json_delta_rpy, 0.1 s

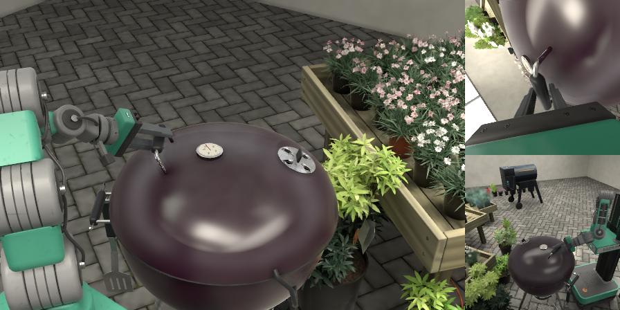R 570 197 1017, 83 -31 -47, -31 45 -84, 33. Camera -316 -666 1813, 66 49 -57, 59 -81 -1

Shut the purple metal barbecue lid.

{"arm": {"position": {"x": -3.1, "y": 3.2, "z": -4.1}, "grip": 0.01}}
